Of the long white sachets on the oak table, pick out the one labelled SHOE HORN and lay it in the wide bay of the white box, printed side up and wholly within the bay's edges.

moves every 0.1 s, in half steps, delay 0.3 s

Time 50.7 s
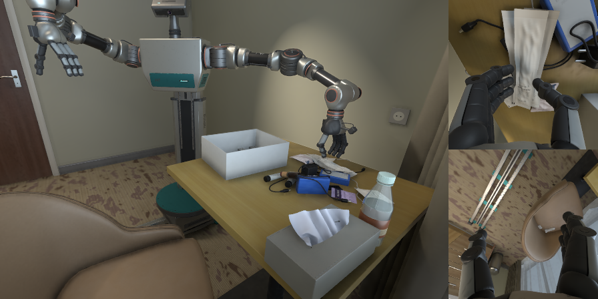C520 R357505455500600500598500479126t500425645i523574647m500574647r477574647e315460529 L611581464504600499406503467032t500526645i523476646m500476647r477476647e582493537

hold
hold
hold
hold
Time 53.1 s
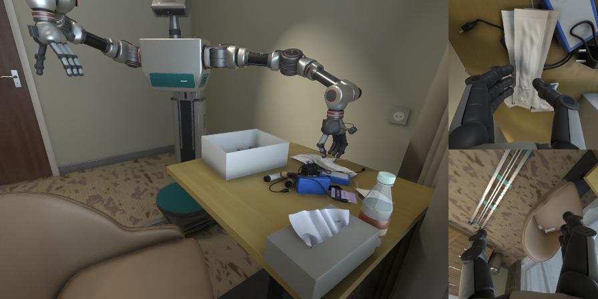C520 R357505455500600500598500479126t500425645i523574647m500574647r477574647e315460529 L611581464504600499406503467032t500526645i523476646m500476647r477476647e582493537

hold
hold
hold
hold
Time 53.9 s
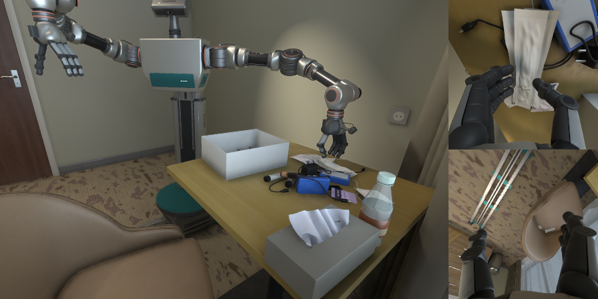C520 R357505455500600500598500479126t500425645i523574647m500574647r477574647e315460529 L611581464504600499406503467032t500526645i523476646m500476647r477476647e582493537

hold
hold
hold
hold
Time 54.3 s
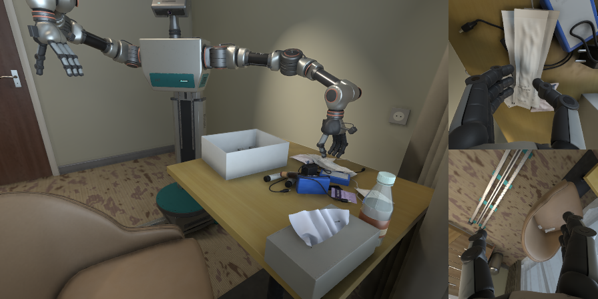C520 R357505455500600500598500479126t500425645i523574647m500574647r477574647e315460529 L611581464504600499406503467032t500526645i523476646m500476647r477476647e582493537

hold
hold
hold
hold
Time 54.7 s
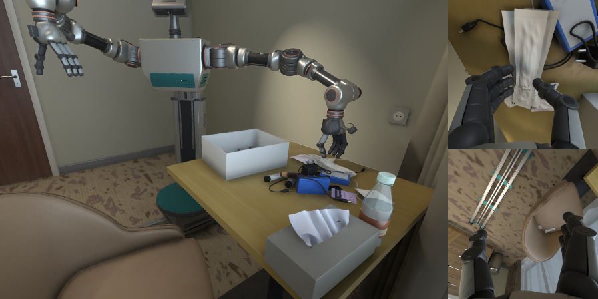C520 R357505455500600500598500479126t500425645i523574647m500574647r477574647e315460529 L611581464504600499406503467032t500526645i523476646m500476647r477476647e582493537

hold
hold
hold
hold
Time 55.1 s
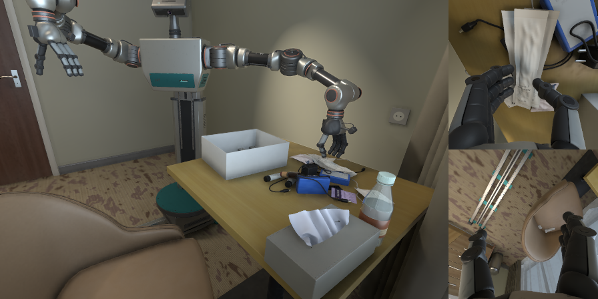C520 R357505455500600500598500479126t500425645i523574647m500574647r477574647e315460529 L611581464504600499406503467032t500526645i523476646m500476647r477476647e582493537

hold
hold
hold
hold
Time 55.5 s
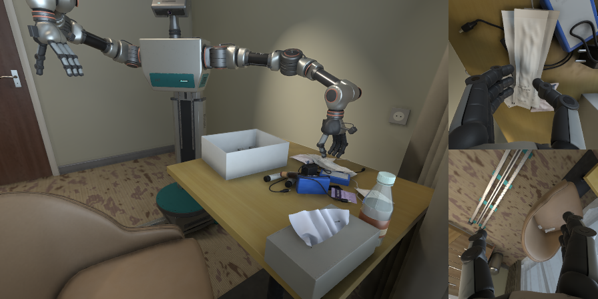C520 R357505455500600500598500479126t500425645i523574647m500574647r477574647e315460529 L611581464504600499406503467032t500526645i523476646m500476647r477476647e582493537

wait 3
L497500501506500502500t500502500i500498500m500498500r500498500
L497500503509500506500t500508500i500492500m500492500r500492500
L497506503t500511500i500489500m500489500r500489500
L497510501502500501500
L500512500t500506500
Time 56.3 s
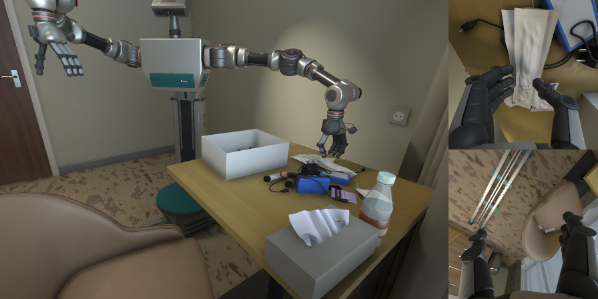C520 R357505455500600500598500479126t500425645i523574647m500574647r477574647e315460529 L611581464503600501406503467032t500526645i523475646m500476647r477476647e581493536

L500512500
L500512500
L500512500
L502516501
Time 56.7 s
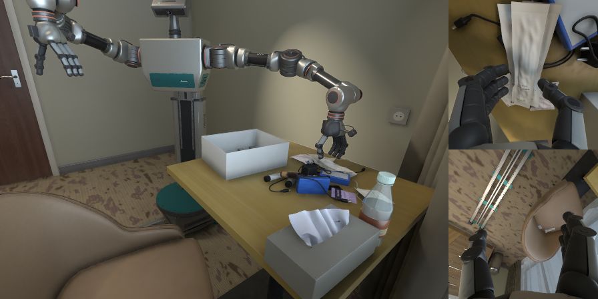C520 R357505455500600500598500479126t500425645i523574647m500574647r477574647e315460529 L611582465502600503406503467052t500535645i523465646m500466647r477466647e580494534

L500518500
L500518500
L500518500
L500516500
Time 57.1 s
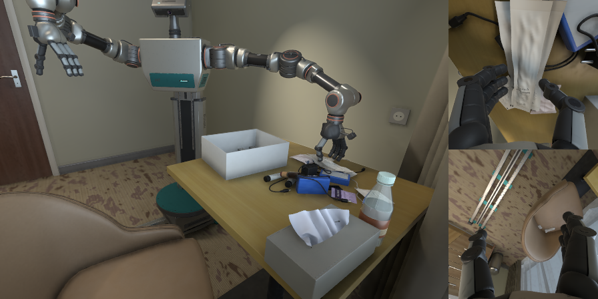C520 R357505455500600500598500479126t500425645i523574647m500574647r477574647e315460529 L611585465502600503406503467054t500537645i523465646m500465647r477465647e580495533

L500514500
L500510500
L500506500
L500504500
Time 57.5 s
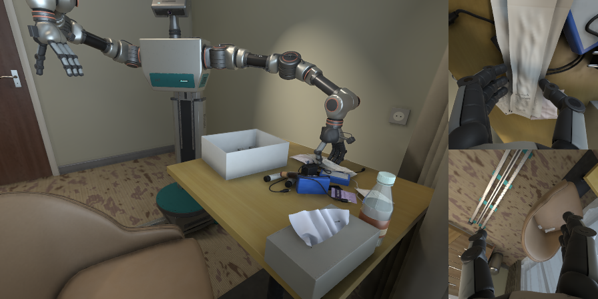C520 R357505455500600500598500479126t500425645i523574647m500574647r477574647e315460529 L611589465502600503406503467054t500537645i523465646m500465647r477465647e579497532

hold
hold
hold
Lt500501500r500499500
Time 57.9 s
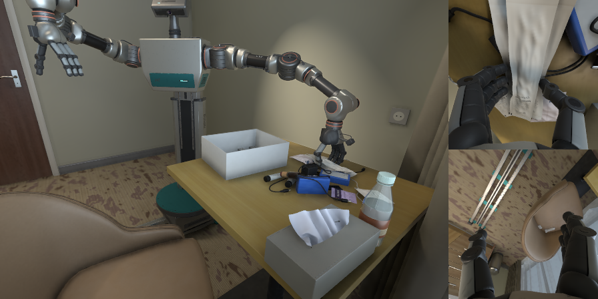C520 R357505455500600500598500479126t500425645i523574647m500574647r477574647e315460529 L611591465502600503406503467054t500537645i523465646m500465647r477465647e578498531

hold
Lr500498500
Lt500498500i500503500m500503500r500502500
Lt500492500i500508500m500508500r500509500
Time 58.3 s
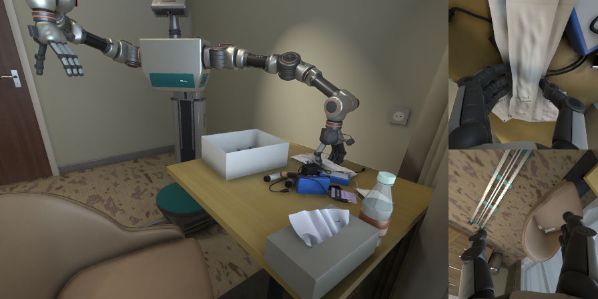C520 R357505455500600500598500479126t500425645i523574647m500574647r477574647e315460529 L610591465501600503406502467054t500537645i523465646m500465647r477465647e578498531

Lt500488500i500512500m500512500r500512500
Lt500488500i500512500m500512500r500512500
Lt500497500i500501500m500501500r500501500
Lt500495499i500502499m500502499r500503499
